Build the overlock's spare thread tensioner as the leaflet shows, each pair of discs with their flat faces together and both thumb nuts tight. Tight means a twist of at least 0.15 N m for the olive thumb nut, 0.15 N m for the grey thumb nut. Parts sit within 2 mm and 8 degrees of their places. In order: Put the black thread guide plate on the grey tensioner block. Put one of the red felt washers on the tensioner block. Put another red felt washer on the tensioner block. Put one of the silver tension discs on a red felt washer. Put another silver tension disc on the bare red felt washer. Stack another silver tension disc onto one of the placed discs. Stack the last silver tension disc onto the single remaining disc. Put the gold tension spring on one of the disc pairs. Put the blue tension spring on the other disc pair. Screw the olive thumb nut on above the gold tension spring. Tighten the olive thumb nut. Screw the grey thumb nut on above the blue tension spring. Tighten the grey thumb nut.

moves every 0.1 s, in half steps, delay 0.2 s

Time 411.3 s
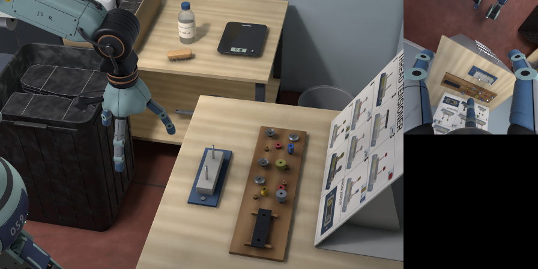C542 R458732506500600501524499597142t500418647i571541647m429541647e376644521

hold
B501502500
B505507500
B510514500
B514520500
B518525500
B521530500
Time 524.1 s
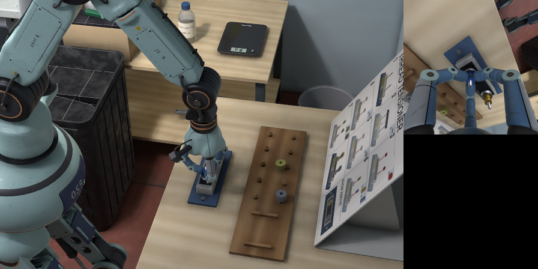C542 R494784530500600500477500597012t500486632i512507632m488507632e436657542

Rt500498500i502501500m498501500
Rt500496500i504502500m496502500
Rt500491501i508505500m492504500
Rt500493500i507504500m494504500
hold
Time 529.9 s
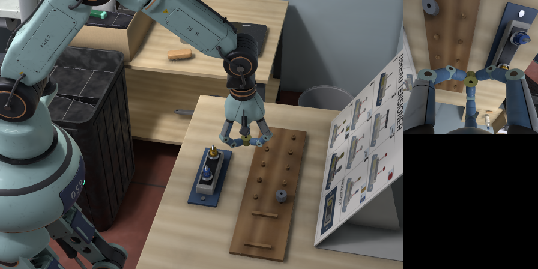C542 R516773545504600501414503551019t500482632i516509631m485509632e442660548

R450508506497484505500
R474508503t500502499i498499499m503498498
R490504503501498502500t500501500m502498499
hold
hold
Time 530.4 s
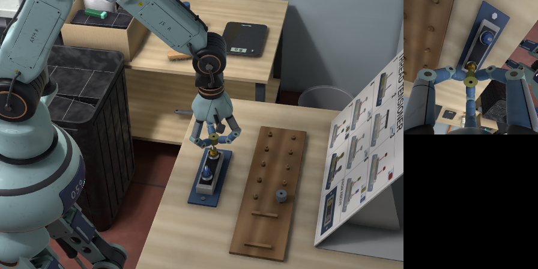C542 R499774547501600500405501533019t500482632i516509631m485509632e433654549

Rt500502499i499499499
hold
hold
hold
hold
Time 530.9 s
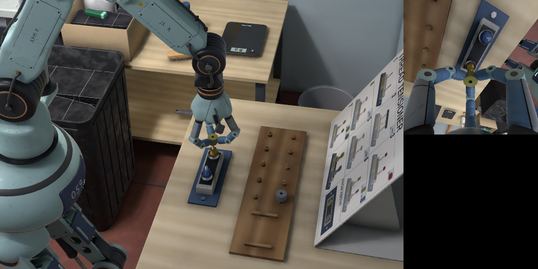C542 R498775547500600500405500532020t500482632i516508631m484508632e433654549

hold
R500502500
R498506501
R498508501
R500508500
R500510500
R500510500
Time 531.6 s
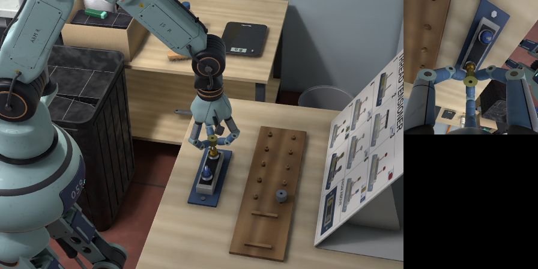C542 R498776547500600500405500532020t500482632i516508631m484508632e433654549

R500508500
R500508500
R500508500
hold
hold
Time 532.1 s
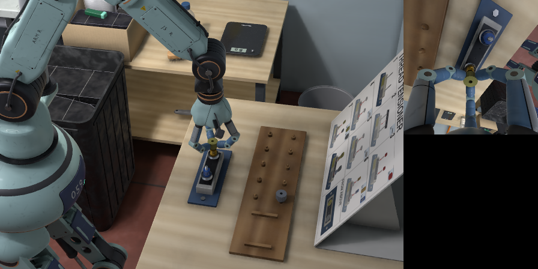C542 R498779547500600500405500532020t500482632i516508631m484508632e435655549

R500502500500502500500t500503498i498499499m504497497
R500502500500520500500t500504498i497498499
R500502500500544500500i496498499m505497497
R500500500500572500500
R500500500500594500500t500504498i496498498m504496497
R500502500499604498500i495498497m505496496
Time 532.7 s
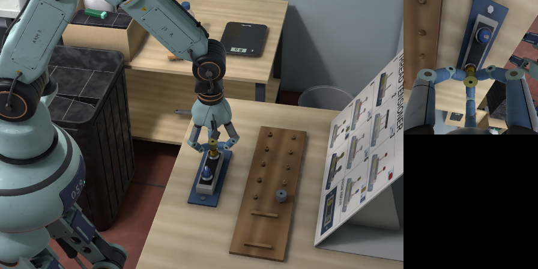C542 R498779547500600500412500547019t500482632i516508631m485508631e435655549

R499502498499604498500t500505497i494497497m506495496
R498502499500606500500i494497497
R498504501500604500500t500505497
R498504501500606500500m507495496
R498504501502604499500
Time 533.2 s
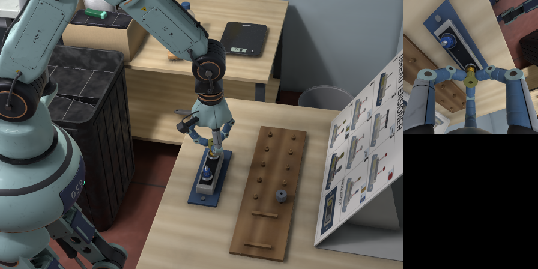C542 R498779547500600500488500599018t500482631i515508631m485508631e435655549

R498506501502606499500
R498506501500604500500
R498506501500604500500
R498506501500606500500
R498506501500606500500
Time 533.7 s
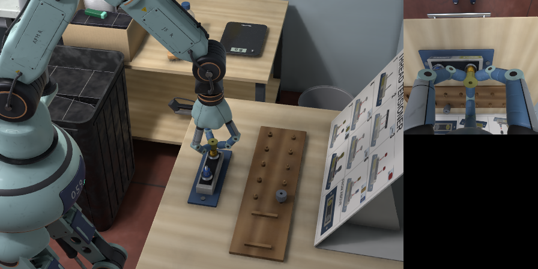C542 R498779547500600500577500564018t500483631i515508631m485508631e436655549

R498506501500604500500
R498506501499604498500
R498508501499604498500
R498508501500604500500
R498508501500604500500
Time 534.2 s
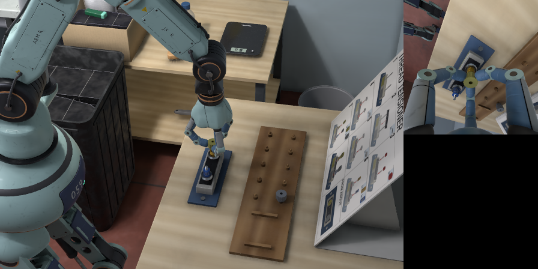C542 R498779547500600500595500469018t500483631i515508631m485508631e435655549

R501508502500604500500
R501510502500604500500
R500510500500606500500
R500508500500604500500
R501508502499604498500
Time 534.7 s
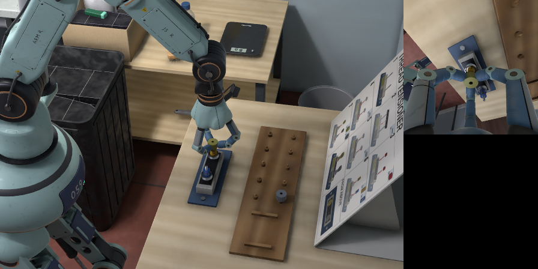C542 R498780547500600500526500403018t500483630i515508631m485508631e436656549

R501508502499606498500
R500510500500604500500
R500510500500604500500
R500510500500604500500i494496498m505495498
R500510500500600500500
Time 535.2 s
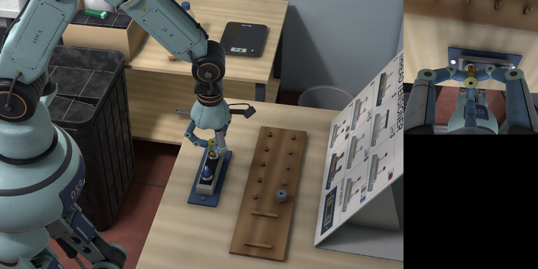C542 R498780547500600500432500426018t500483630i515508630m485508630e436655549

R500510500500566500500
R500510500500524500500
hold
hold
R502500499500500500500
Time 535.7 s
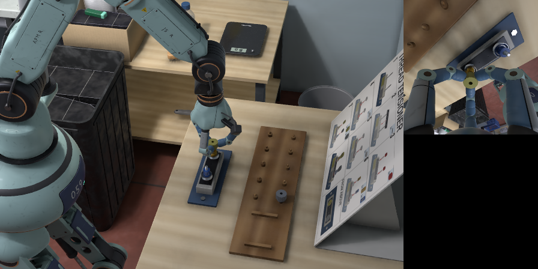C542 R498780547500600500401500486018t500483630i515507630m485508630e436655549

hold
hold
hold
R500500500500500500500
hold
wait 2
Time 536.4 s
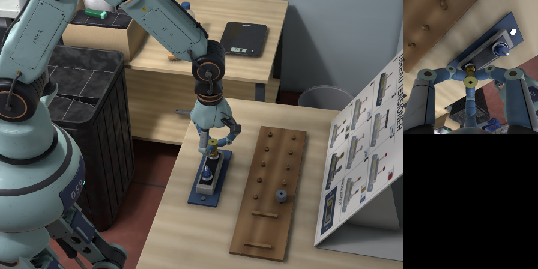C542 R498779547500600500401500487018t500482631i515507631m485508631e435655549

R502508499500490500500t500504498i495498497m504496498
R500512500500480500500t500501499i498499499m501499499
R500512500501462502500t500499500i501500500m499501500
R500510500501442502500t500497501i503501501m498502501
R500508500500418500500t500497501i503501501m498502501
R500502500500400500500
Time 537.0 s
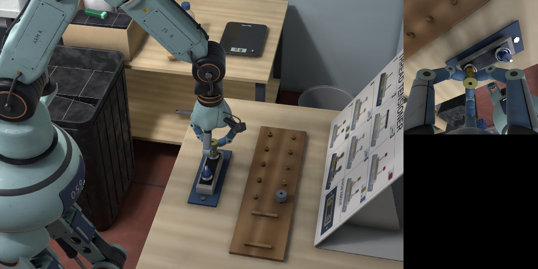C542 R498780547500600500406500466020t500481631i516509631m484508631e436656549

R500500500500396500500
R500498500500396500500i501501500m499501500
R500498500500396500500t500499501i501501501m499501501
R500500500500394500500i501501501m499501501
R500500500501394502500i501501501m499501501
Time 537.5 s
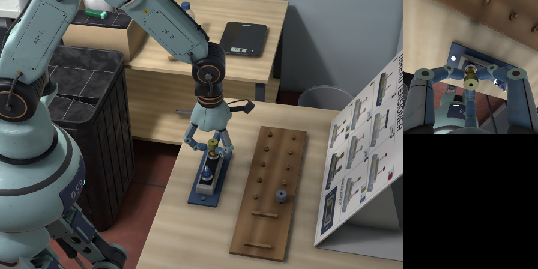C542 R498781547500600500472500404026t500479632i519510632m482510631e436656549

R500500500501396502500
R502500499500394500500
R500498500500394500500i500501500
R500498500500394500500
R500500500500394500500
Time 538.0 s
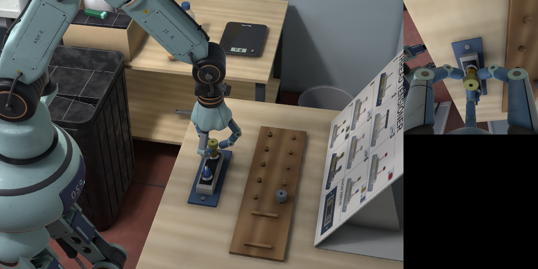C542 R498781547500600500566500425028t500478633i519511633m481511632e436656549

R500500500500396500500
R500500500498394501500
R500500500498394501500
R500500500501392502500
R500498500501396502500
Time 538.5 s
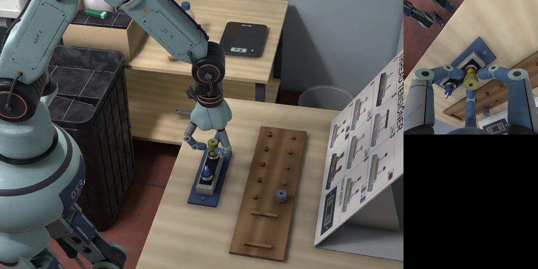C542 R498780547501600500599499516028t500478633i519511633m481511632e436656549

R500498500500394500500
R500500500500396500500
R500500500498394501500
R500500500498394501500
R501498502500394500500
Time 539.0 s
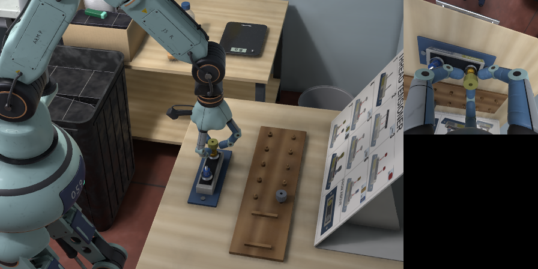C542 R498780547500600500539500592028t500478633i519511633m481511632e436656549

R500500500501396502500
R500500500500394500500
R500500500500396500500
R500498500498396501500
R500498500500394500500
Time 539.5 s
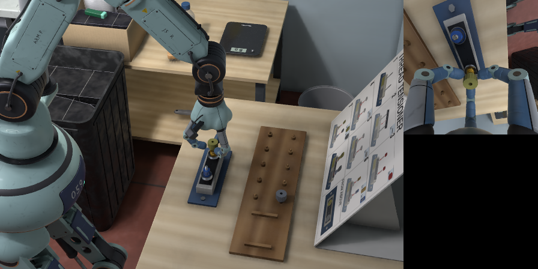C542 R498780547500600500443500582028t500478633i519511633m481511632e436656549

R500500500500404500500
R500500500500440500500
R500500500500478500500
hold
hold
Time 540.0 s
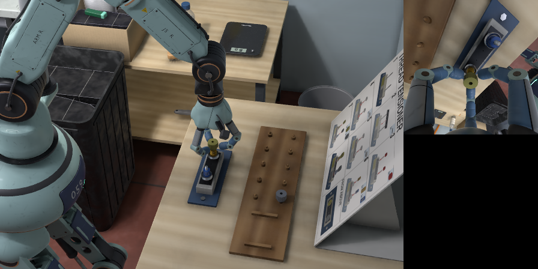C542 R498780547500600500402500519028t500478633i519511633m481511632e436655549

R500500500500508500500t500505500i496497500m504498500
R500500500500520500500
R500500500500538500500t500505500i496497500m504498500
R500500500500558500500t500499500i499500500m504497500
R498500501500580500500t500500499i498499499m501499499
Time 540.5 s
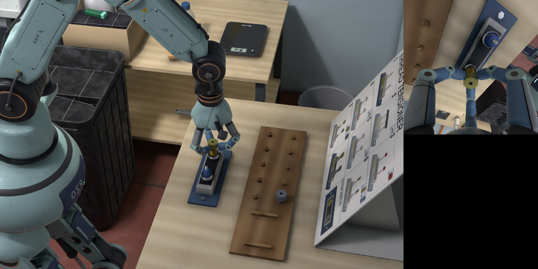C542 R498780547500600500404500529021t500481633i517509633m484509633e436655549

R500500500500598500500t500503497i494498496m504497496
R500500500500606500500t500507496i491495494m507495494
R500500500500604500500m508494494
R500500500500606500500m507494495
R500500500500606500500
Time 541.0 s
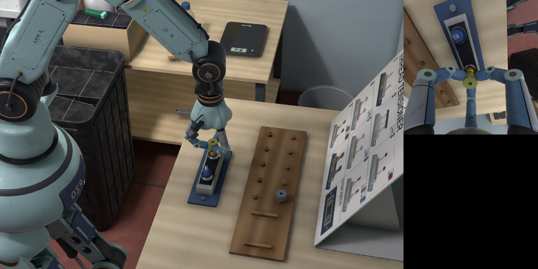C542 R498780547500600500458500591018t500482632i514508632m486509632e436656549

R499498498499604498500
R499498498499604498500
R499500498502606499500
R498500499502606499500
R498498499500606500500
